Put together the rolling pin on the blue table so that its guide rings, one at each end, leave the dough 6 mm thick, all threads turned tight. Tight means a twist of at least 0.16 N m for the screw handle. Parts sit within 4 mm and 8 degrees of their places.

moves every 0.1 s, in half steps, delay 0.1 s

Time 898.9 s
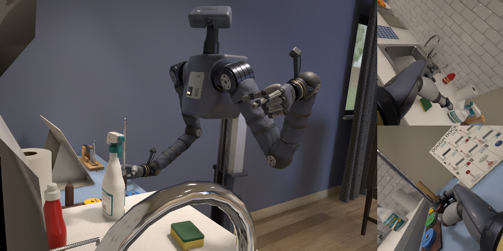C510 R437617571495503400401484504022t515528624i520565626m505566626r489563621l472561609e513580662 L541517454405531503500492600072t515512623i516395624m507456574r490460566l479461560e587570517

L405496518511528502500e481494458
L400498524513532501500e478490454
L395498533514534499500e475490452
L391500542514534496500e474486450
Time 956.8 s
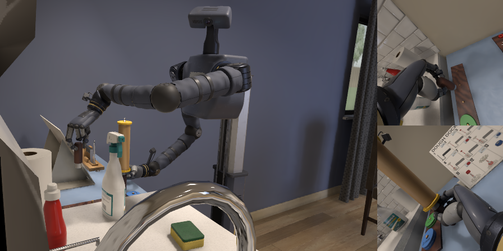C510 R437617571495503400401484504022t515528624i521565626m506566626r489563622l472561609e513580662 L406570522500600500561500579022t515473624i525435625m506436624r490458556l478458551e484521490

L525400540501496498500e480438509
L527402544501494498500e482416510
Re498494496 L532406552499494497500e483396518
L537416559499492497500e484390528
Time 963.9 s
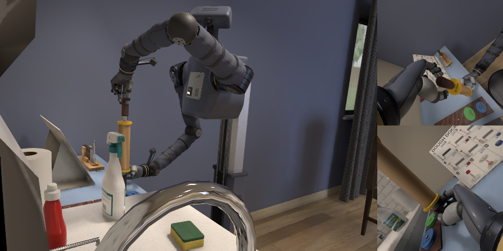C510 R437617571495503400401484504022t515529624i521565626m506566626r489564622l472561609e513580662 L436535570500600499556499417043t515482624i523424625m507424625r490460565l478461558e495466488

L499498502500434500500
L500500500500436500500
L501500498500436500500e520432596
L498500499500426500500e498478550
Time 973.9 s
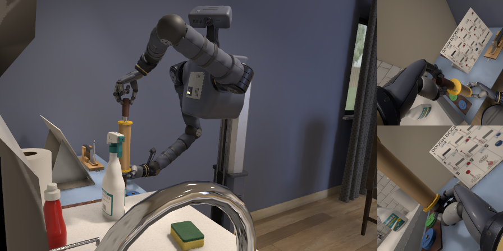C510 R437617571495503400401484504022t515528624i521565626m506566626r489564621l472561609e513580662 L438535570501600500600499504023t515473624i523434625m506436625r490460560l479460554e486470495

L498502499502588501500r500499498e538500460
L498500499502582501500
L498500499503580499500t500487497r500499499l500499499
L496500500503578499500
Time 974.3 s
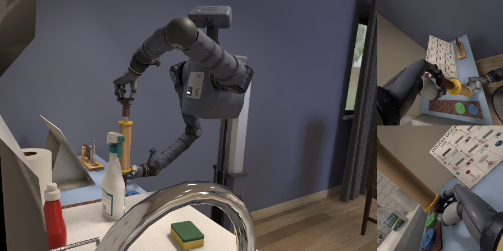C510 R437617571495503400401484504022t515528624i521565626m506566626r489564621l472561609e513580662 L438535570500600500575500434023t515472624i523434625m506436625r490459557l478459552e493477483

L497500498500580500500
L498502499500586500500r499499499e469568509
L499502502500594500500
L499502502500602500500
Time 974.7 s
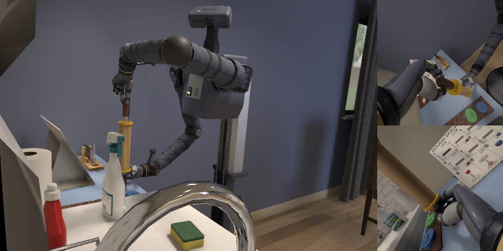C510 R437617571495503400401484504022t515528624i521565626m506566626r489564621l472561609e513580662 L438535570501600500533500406023t515473624i523434625m506436625r490458557l478458551e490488483

L499502502500608500500e443540561
L497502501500612500500
L499502502500614500500e440512590
L499502502500614500500e449498593
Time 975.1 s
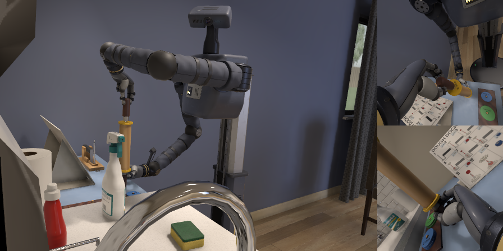C510 R437617571495503400401484504022t515528624i521565626m506566626r489564621l472561609e513580662 L438535570500600500457500410023t515473624i523434625m506436625r490458556l478458551e478498495

L500502500499612502500t499489497i500505499m500505498e459464592
L500500500497578501500t500495499i500502499m500502499e478456564
L498500499497530501500t500501500i500499500m500499500e494466526
L498502496497468501500t500502500i500498500m500498500
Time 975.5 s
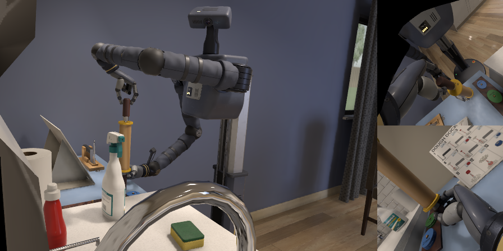C510 R437617571495503400401484504022t515528624i521565626m506566626r489564621l472561609e513580662 L438535571500600501407501462023t515473624i524434625m506436625r490458556l478458551e470493512

L499502495497418501500t500503500i500497500m500497500e530492434
L499500495500392500500t500504500i500496500m500496500
L500498496500386500500t500508500i500492500m500490500r500500503l501502502e558478406
L500500500500386500500t501508500i500494500r500501504l501502503
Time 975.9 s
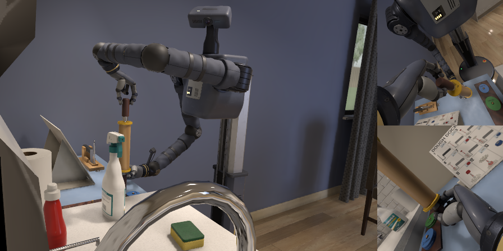C510 R437617571495503400401484504022t515528624i521565626m506566626r489564621l472561609e513580662 L438535570500600500442500418032t515477624i524430625m506432625r490458556l478458551e478489496

L500500500500386500500t500505500r501503504l501502506e566454428
L500498500502390501500t500501500r500501505l500500504
L498496499503398502500l500500502e561414471
L499498502503408502500r500500504l500500502
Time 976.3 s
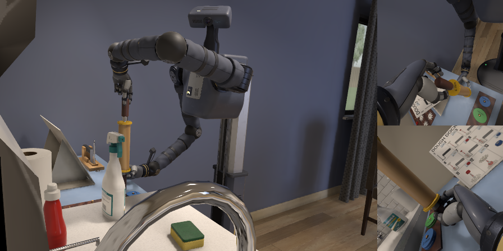C510 R437617571495503400401484504022t515528624i521565626m506566626r489564621l472561609e513580662 L438535570501600499519499402044t515483624i524425625m506424625r490460562l479460557e491477486

L499498502502420501500m501500500r500500502
L499498502500428500500r500500502e536380556
L499500502500432500500l500500502
L501500503500436500500r500500501
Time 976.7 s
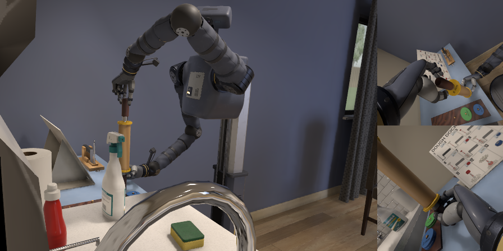C510 R437617571495503400401484504022t515528624i521565626m506566626r489564621l472561609e513580662 L438535570501600500570500428044t515483624i524424625m507424625r490459565l478461558e499452497

L502498501500440500500
R502510501 L499498497500442500500l501500500e526426609
L498500499500436500500e505470561
R502510501 L498502499500416500500e480506523
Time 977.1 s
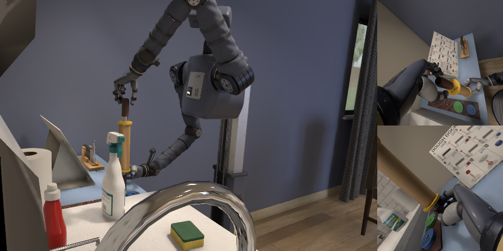C510 R437617571495503400401484504022t515528624i521565626m506566626r489564621l472561609e513580662 L438535570500600500592500460044t515483624i524424625m507424625r490459566l478461560e504437515

L497502498500398500500e456528511
L496500500500390500500e442534524
L498500503500386500500e430546533
L500502504501386498500e420566529
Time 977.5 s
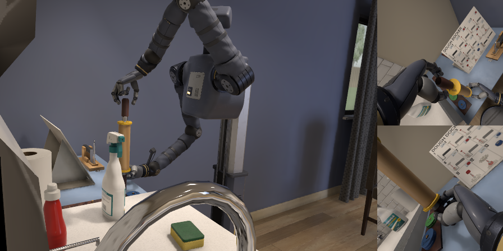C510 R437617571495503400401484504022t515528624i521565626m506566626r489564621l472561609e513580662 L438535570500600500596500528044t515483624i524424625m507424625r490459566l479461559e496441520

L501502503501396498500e423578520
L501502498499436497500
Le481522505
hold
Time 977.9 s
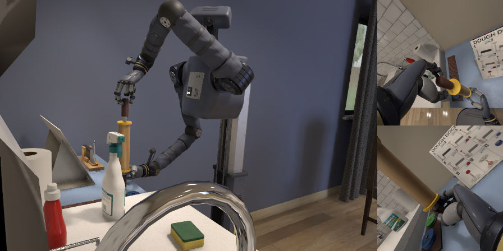C510 R437617571495503400401484504022t515528624i521565626m506566626r489564621l472561609e513580662 L437535570499600500557500582044t515483624i524424625m507424625r490459566l479461559e483453525

hold
hold
hold
Le496508495
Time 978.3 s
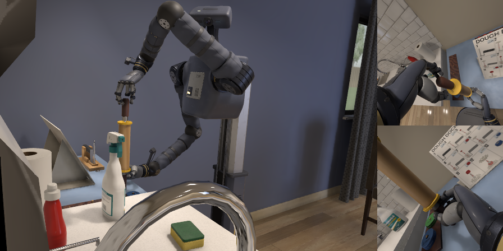C510 R437617571495503400401484504022t515528624i521565626m506566626r489564621l472561609e513580662 L438535570500600500556500583044t515483624i524424625m507424625r490459566l479461559e482454524

L498500499t500496500i500503500m500504500
Lt500495500i500504500m500505500e494510494
Lm500505500
L498502499t500496500i500504500m500505500
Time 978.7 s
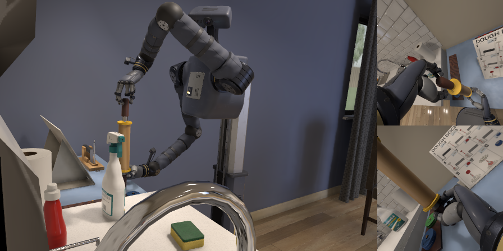C510 R437617571495503400401484504022t515528624i521565626m506566626r489564621l472561609e513580662 L438535570500600500556500583038t515480624i524427625m507427625r490459566l479461559e481455523

Lt500496500i500504500m500505500
Lt500496500m500505500
Lt500496500i500504500m500505500
Lt500496500m500505500
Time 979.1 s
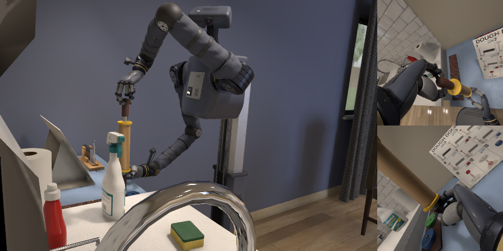C510 R437617571495503400401484504022t515528624i521565626m506566626r489564621l472561609e513580662 L438535570500600500556500583028t515475624i524431625m507433625r490459566l479461559e481455523

Lt500499500i500504500m499500500
Li500499500m500501499
Lt500493498i500501499m500504498r500500499l500500499
Lt501488497i499504499m500506498r500500497l500500497
L498500499500506500500t501490497
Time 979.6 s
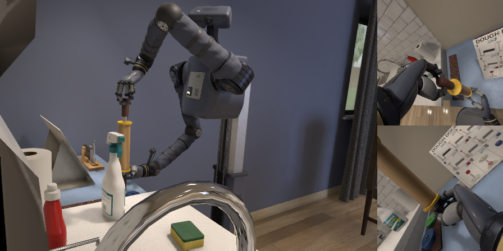C510 R437617571495503400401484504022t515528624i521565626m506566626r489564621l472561609e513580662 L438535570500600500556500583024t515473624i524433625m507435625r490459565l479461558e481455523

L500500500501546498500t500491498r500500497e492538442
L500500500501588498500r500500497l501499498e501558396
L499500495502608501500t499490498l501499498
L499500495502612501500t499489497i500505499m500506498r500500497l501499498
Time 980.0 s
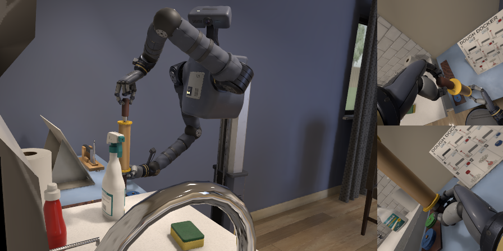C510 R437617571495503400401484504022t515528624i521565626m506566626r489564621l472561609e513580662 L437535570501600500585499552023t516473624i523433625m506436625r490460561l479460556e481462512

L502500501502612501500t500487497i499506499l500500498e545536401
L501500503502610501500m500507498r500499497l500500498
L499500502502602501500t500486496i499507498l500500498
L497500498502590501500m500508497r500499498l500499498
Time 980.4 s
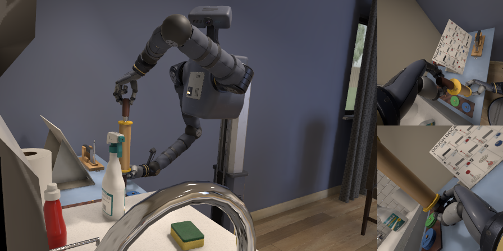C510 R437617571495503400401484504022t515528624i521565626m506566626r489564621l472561609e513580662 L438535570501600500597499475023t516472624i523433625m506436625r490459558l479460553e489470491

L497500498502584501500
L498500499502582501500r500499499l500499499e506546474
R502508501 L498500499502580501500e495544488
L497500501500580500500
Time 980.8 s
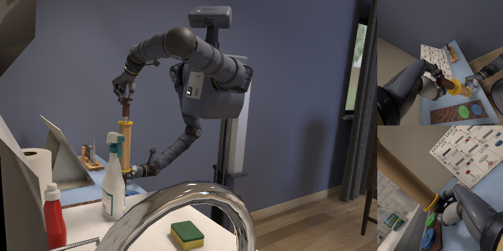C510 R437617571495503400401484504022t515528624i521565626m506566626r489564621l472561609e513580662 L438535570500600500564500423023t516473624i524434625m507436625r490458557l478459551e493480482

L497500501500586500500r499499499
L500502500500594500500e458562528
L500502500500602500500
L499502502500610500500
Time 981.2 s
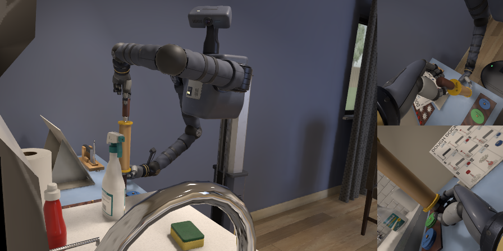C510 R437617571495503400401484504022t515528624i521565626m506566626r489564621l472561609e513580662 L438535570500600500505500400023t516473624i524434625m507436625r490457556l478458551e487492484

R501508503 L499502502500614500500e438522582
L499502502500614500500
L500502500500614500500e445494597
L500502500498610499500t499489497i499505499m499505498e458466594
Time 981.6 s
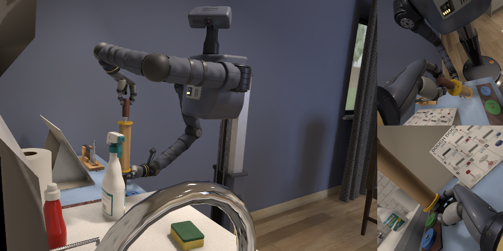C510 R437617571495503400401484504022t515528624i521565626m506566626r489564621l472561609e513580662 L438535570500600501430501429023t516473624i524434625m507436625r490457556l478458551e475499500

L500500500497572501500t500496499i500502499m500502499e477456563
L498500499497524501500t500501500i500499500m500499500e496466523
L500502496497464501500t500502500i500498500m501498500
L499502495497416501500t500503500i500497500m500497500e532492431
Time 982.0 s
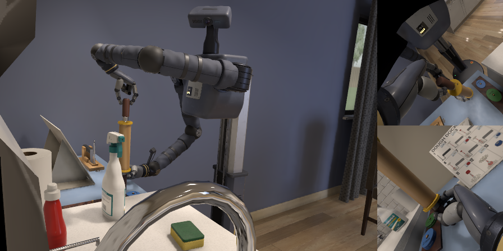C510 R437617571495503400401484504022t515528624i521565626m506566626r489564621l472561609e513580662 L438535571501600501408501461025t515474624i524433625m506435625r490457556l478458551e470492512

L499500495500392500500t500504500i500496500m500496500
R502510501 L499498497500386500500t500509500i500492500m500490500r500502503l500500502e558482406
L500500500500384500500t500506500r500502506l500501503
L500500500500384500500m500494500r500500505e570450425
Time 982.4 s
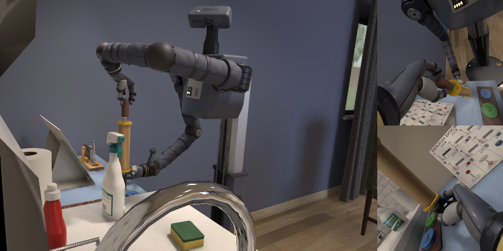C510 R437617571495503400401484504022t515528624i521565626m506566626r489564621l472561609e513580662 L437535570501600499462500408038t515481624i524427625m507428625r490458558l478458552e478490496

L500500500502392501500r500500503l501502505
L498498499501400503500r500500502l500501503
L500498500502410501500r500500502l500500503e548400501
L499498502502420501500r500500502l500500502
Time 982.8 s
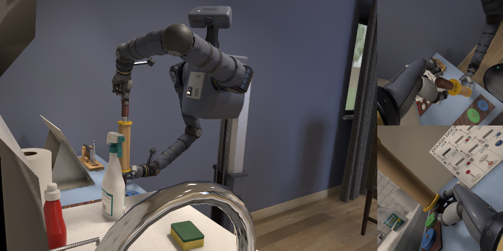C510 R437617571495503400401484504022t515528624i521565626m506566626r489564621l472561609e513580662 L437535570501600499537499407044t515483624i524424625m507424625r490459562l478460557e491477485

L499498502499428502500r500500502
L499500502499432502500r500500502
L499500502500436500500l501500501e533380608
L500500500501438498500r500501501e530402611
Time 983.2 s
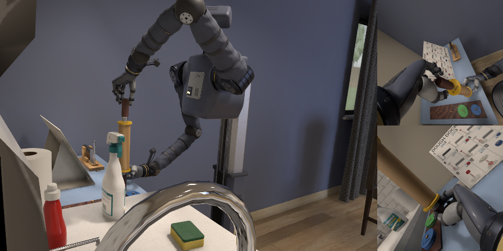C510 R437617571495503400401484504022t515528624i521565626m506566626r489564621l472561609e513580662 L437535570500600500579500438044t515483624i524424625m507424625r490459565l478460559e498453496

L500498500500438500500e516444579
L500500500500428500500r500501501e492486537
L497502498500408500500l500501500e466518515
L497500498502394501500e453522532
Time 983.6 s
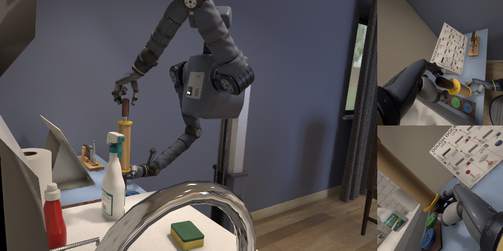C510 R437617571495503400401484504022t515528624i521565626m506566626r489564621l472561609e513580662 L438535570501600500599499484044t515483624i524424625m507424625r490460566l479460559e501440512

L497500501500388500500e450518557
L498500503500388500500e436540553
L500502504498386499500e420570534
L500502500499406497500e429574521
